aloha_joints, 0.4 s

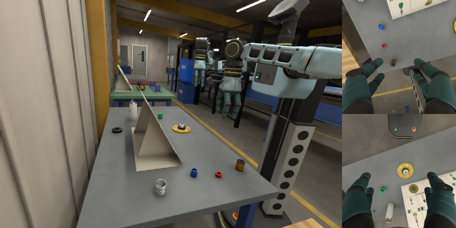R joints 78 24 -60 97 -99 115 158, 460 -80 295, 0 0 -100, 0 100 0, 112, tips 19 -66 131, 19 66 131, -19 66 131, -19 -66 131. L joints 76 76 -70 123 -90 97 -43, 396 298 236, 0 0 -100, 1 -100 0, 62, tips 19 38 131, 19 -40 132, -19 -40 132, -19 40 131. Torso joints 703. Base. Camera 604 876 401, 0 -95 -31, -100 -3 6
[1.333, 1.323, -1.225, 2.141, -1.564, 1.696, -0.749, 0.56, 0.019, 0.038, 0.131, 0.019, -0.040, 0.132, -0.019, -0.040, 0.132, -0.019, 0.040, 0.131, 1.359, 0.425, -1.054, 1.692, -1.727, 2.013, 2.753, 1.00, 0.019, -0.066, 0.131, 0.019, 0.066, 0.131, -0.019, 0.066, 0.131, -0.019, -0.066, 0.131, 0.703, 0.000, 0.000, 0.000]

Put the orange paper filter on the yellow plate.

[1.088, 1.596, -1.383, 2.370, -1.781, 1.355, -0.747, 0.39, 0.019, 0.030, 0.131, 0.019, -0.029, 0.132, -0.019, -0.029, 0.132, -0.019, 0.029, 0.132, 1.360, 0.426, -1.054, 1.690, -1.727, 2.013, 2.750, 1.00, 0.019, -0.066, 0.131, 0.019, 0.066, 0.131, -0.019, 0.066, 0.131, -0.019, -0.066, 0.131, 0.703, 0.000, 0.000, 0.000]
